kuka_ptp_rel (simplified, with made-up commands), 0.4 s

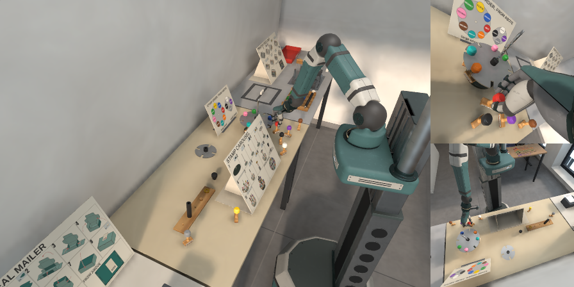R joints 53 55 108 -20 0, 406 -431 129, 0 0 -100, 61 -80 0, 19, tips 15 26 124, 24 59 125, 6 62 125. Torso joints 796. Base. Camera 366 1128 1139, 20 -77 -61, -97 -26 1

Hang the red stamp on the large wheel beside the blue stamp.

PTP_REL {A1 -0.79, A2 1.56, A3 -2.80, A4 1.40, A5 -0.75}
GRIP(4.9)
